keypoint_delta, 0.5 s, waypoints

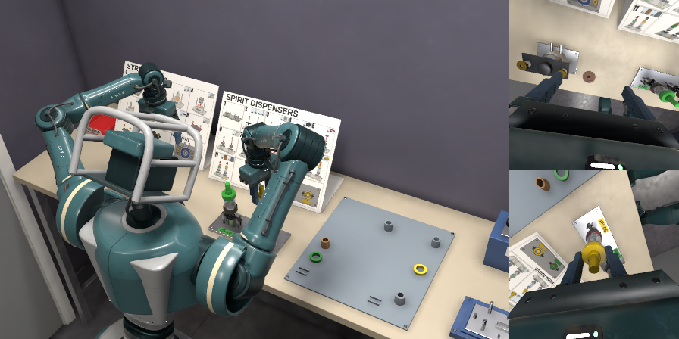R -60 1119 1283, 0 100 0, -75 0 -67, 41. L -362 1054 1522, 0 100 0, 85 0 -53, 110. Base. Camera 2175, -5 62 78, 100 7 0

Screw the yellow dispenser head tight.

R501500500509500507490500492 L500500500
